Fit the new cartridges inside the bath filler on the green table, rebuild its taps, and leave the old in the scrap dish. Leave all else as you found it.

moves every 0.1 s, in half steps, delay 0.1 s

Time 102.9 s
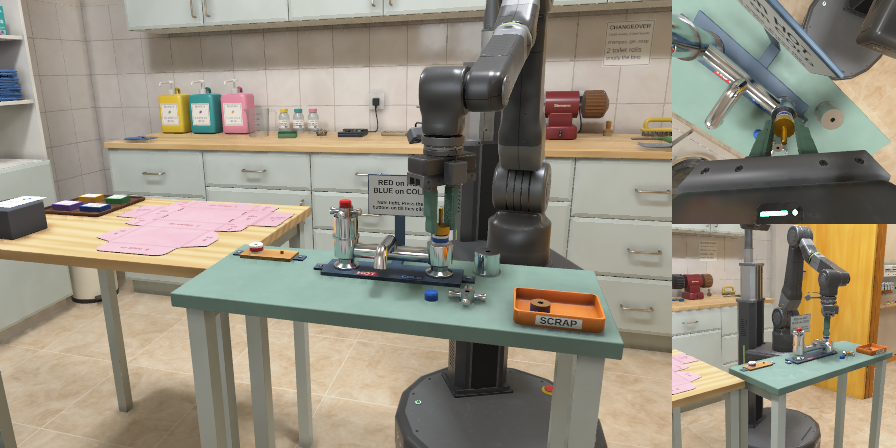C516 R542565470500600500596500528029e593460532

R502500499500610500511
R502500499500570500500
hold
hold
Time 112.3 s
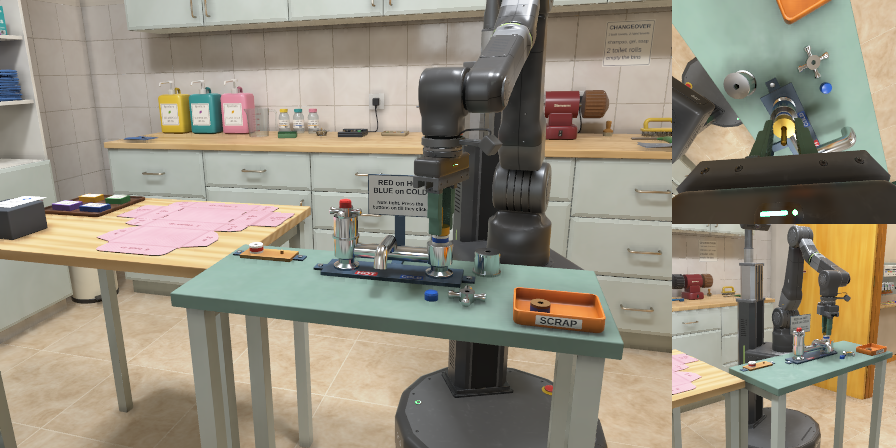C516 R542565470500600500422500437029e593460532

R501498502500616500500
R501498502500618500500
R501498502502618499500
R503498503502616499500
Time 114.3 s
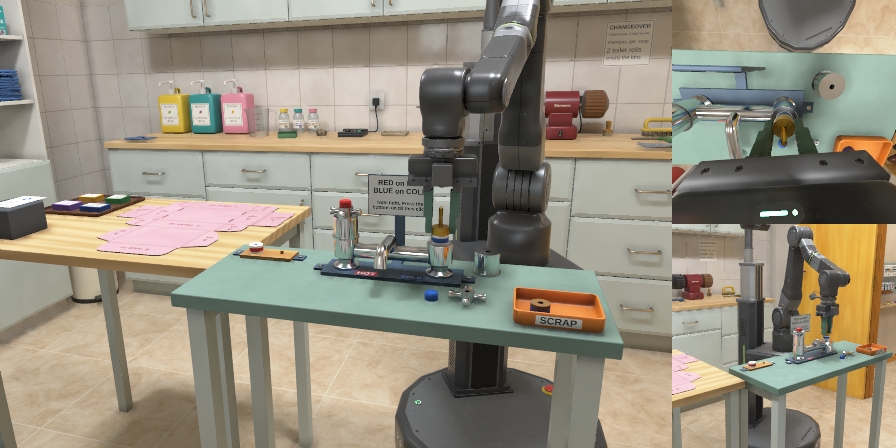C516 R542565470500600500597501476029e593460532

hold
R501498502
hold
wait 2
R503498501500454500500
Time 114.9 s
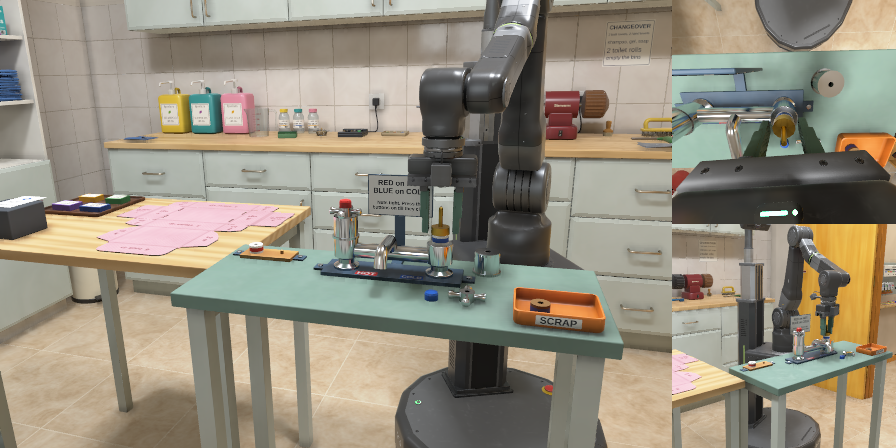C516 R542565470500600500597500477040e593460532

R503498501500406500500
R500498500500386500500
R500500500499386498500
R501500502499386498500
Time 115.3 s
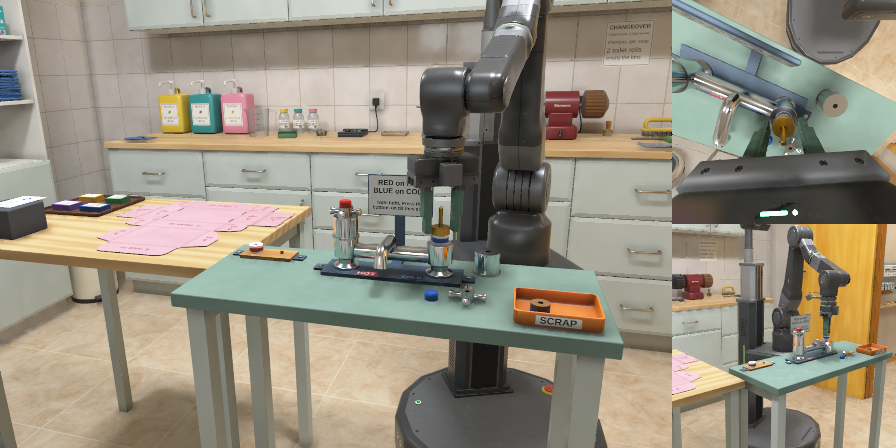C516 R542565470500600500592500540040e593460532

R503498501500386500500
R503498501498384501500
R503498501500384500500
R501498502500386500500
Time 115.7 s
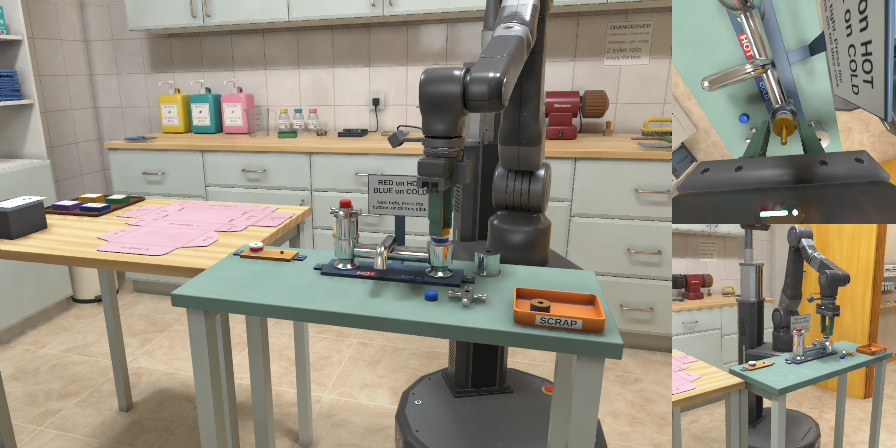C516 R542565470500600500531500595040e593460532

R500500500500386500500
R500500500500384500500
R503500501500384500500
R503498501500386500500
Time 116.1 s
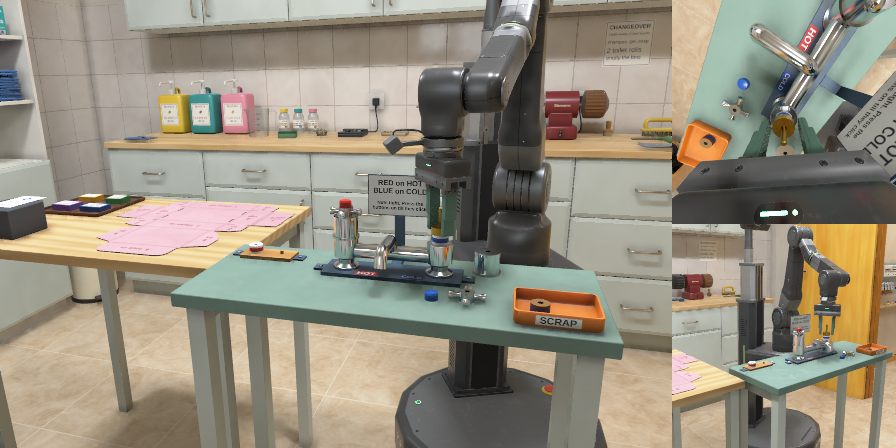C516 R542565470500600500449500586040e593460532

R503498501500386500500
R500498500500384500500
R501500502500384500500
R501500502500386500500
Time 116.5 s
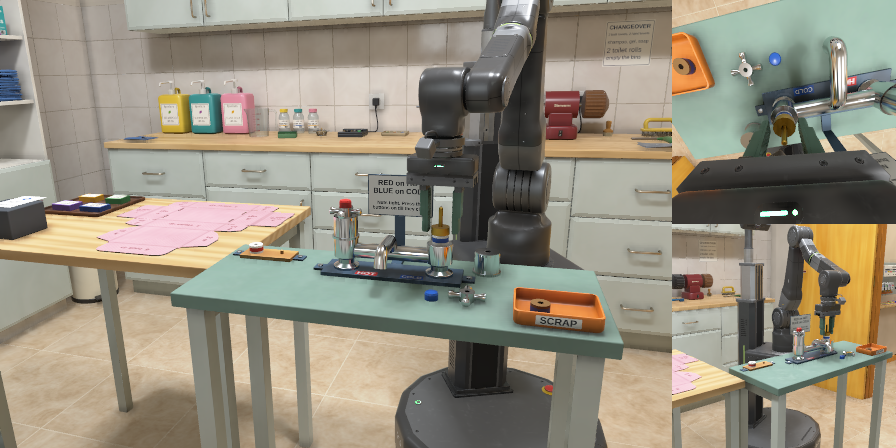C516 R542565470500600500402500519040e593460532

R503498501500386500500
R503498501500384500500
R501498502498384501500
R501500502498386501500
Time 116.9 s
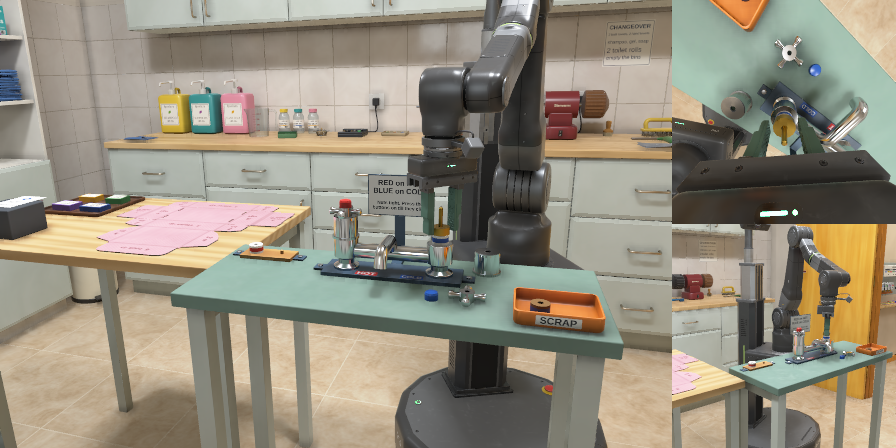C516 R542565470500600501421500439040e593460532

R500500500500386500500
R502500499500384500500
R502498499500384500500
R501496502500386500500
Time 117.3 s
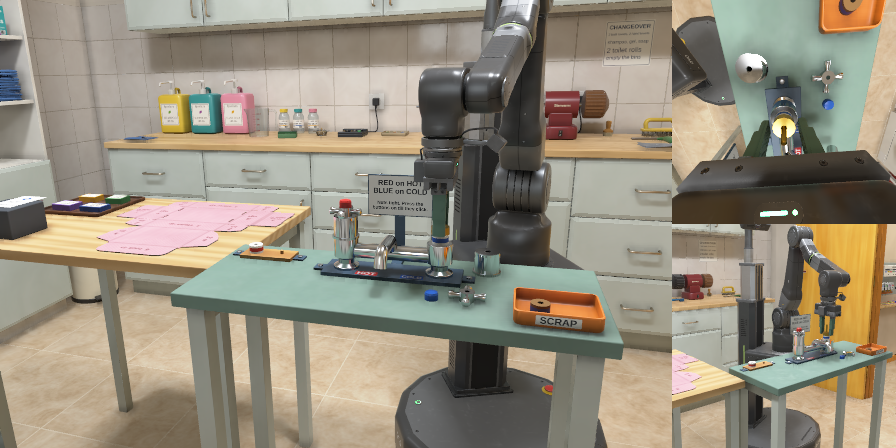C516 R542565470500600500493500400040e593460532

R501496502500394500479
R501500502500432500500
R503500501500474500500
hold
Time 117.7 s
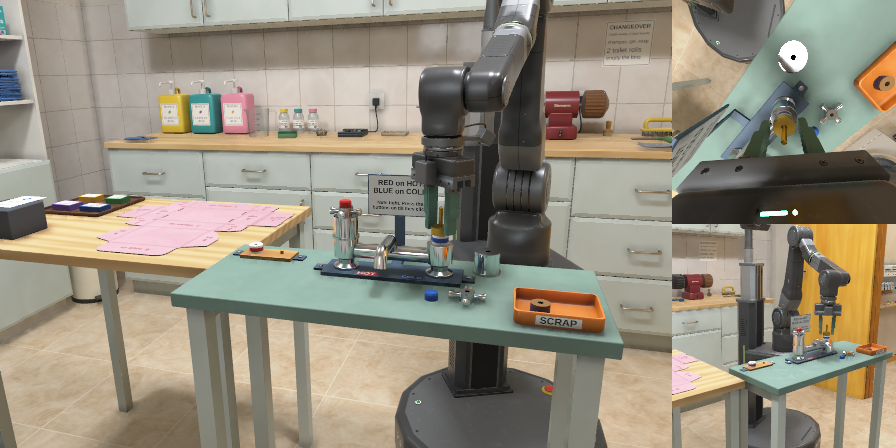C516 R542565470500600501552500414040e593460532

hold
hold
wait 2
R501500502500550500500
R501500502500600500500
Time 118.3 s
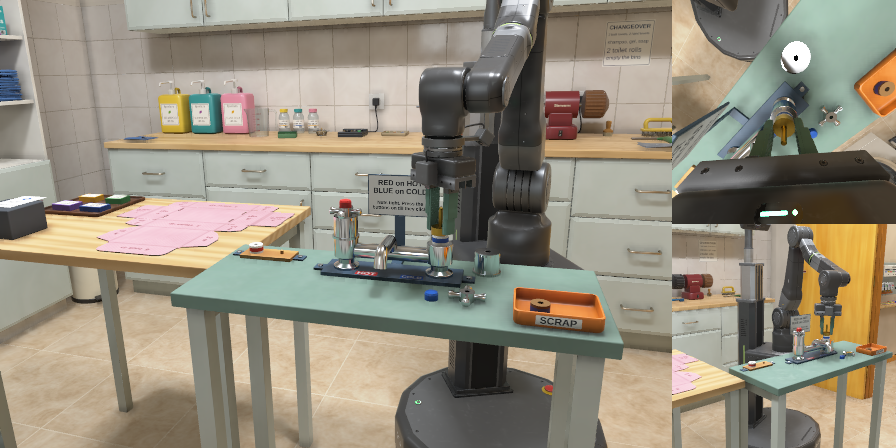C516 R542565470500600501552500415029e593460532

R501500502500620500500
R501500502500620500500
R501500502500622500500
R501500502500622500500
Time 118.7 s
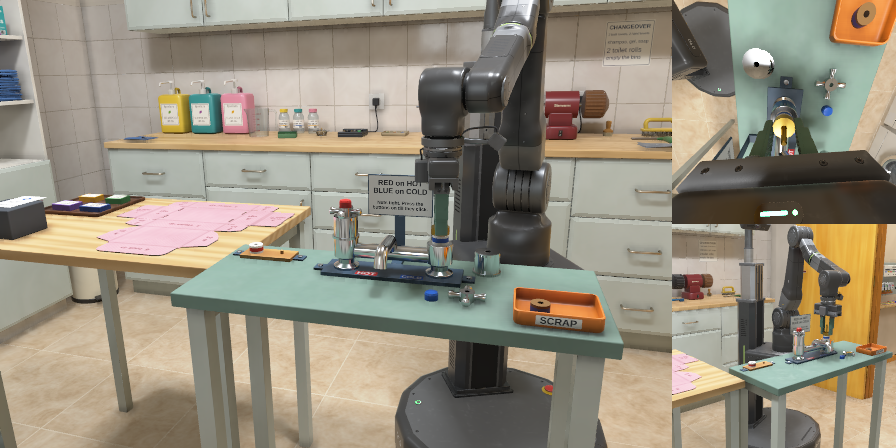C516 R542565470500600500465500406029e593460532

R501500502500622500500
R501500502500622500500
R503500501500622500500
R503500501500622500500
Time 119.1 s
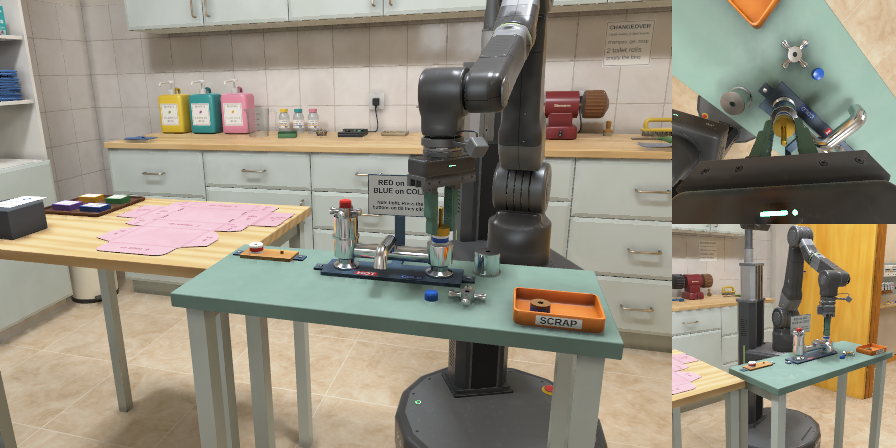C516 R542565470500600500405500469029e593460532

R503500501502622499500
R501500502502622499500
R503500501502622499500
R503500501500622500500
